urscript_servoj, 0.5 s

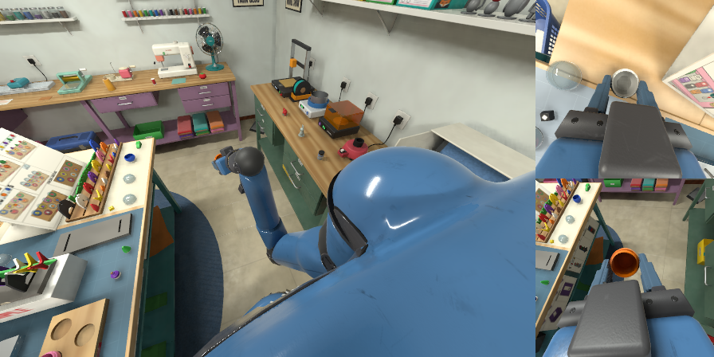R joints 2 17 141 2 -104 -1, 555 -229 1079, 81 0 -58, 0 -100 0, 49. L joints 62 54 38 -11 -65 23, 390 880 851, 6 47 -88, 99 -13 0, 48. Torso joints 597. Base. Head -40 49. Camera 90 -50 1520, 51 -43 -75, -64 -77 0
servoj([0.0428, 0.3054, 2.4651, 0.0334, -1.8199, -0.0169]) # right
rq_move(123) # right
servoj([1.0831, 0.9340, 0.6656, -0.1845, -1.1340, 0.3935]) # left
rq_move(124) # left
set_torso([0.597])
set_base([0.000, 0.000, 0.0000])
set_head([-0.6991, 0.8494])

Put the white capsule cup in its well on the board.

servoj([0.0416, 0.3056, 2.4646, 0.0323, -1.8197, -0.0168]) # right
rq_move(128) # right
servoj([1.0826, 0.9435, 0.8679, -0.1715, -1.3425, 0.3541]) # left
rq_move(127) # left
set_base([0.000, 0.000, -0.0002])
